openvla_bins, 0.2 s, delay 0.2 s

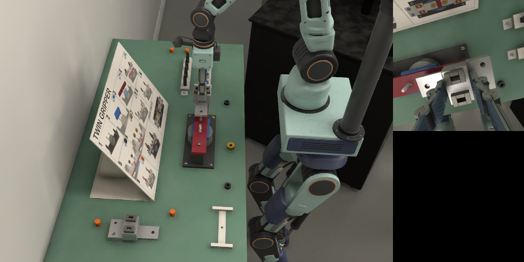R 19 -133 1494, -1 70 72, 5 -72 69, 39. Base. Camera 1144, 1 -69 -73

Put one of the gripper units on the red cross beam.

129 128 129 128 128 128 54 128 128 128
